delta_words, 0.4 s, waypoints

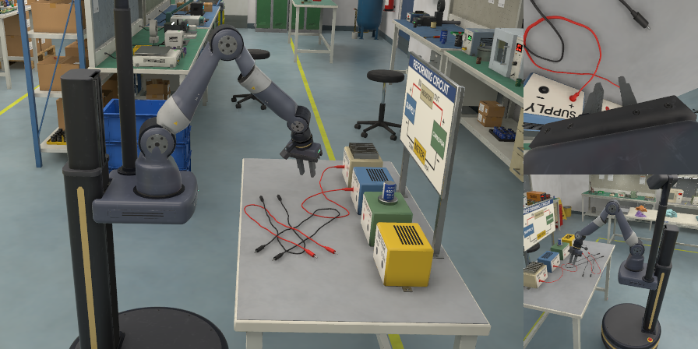R 178 747 1933, 20 93 32, -87 1 50, 30. Base. Camera 853, 1 37 93, 100 -3 0

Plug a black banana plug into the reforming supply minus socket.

R left 55 down 19 near 3 ccw 25
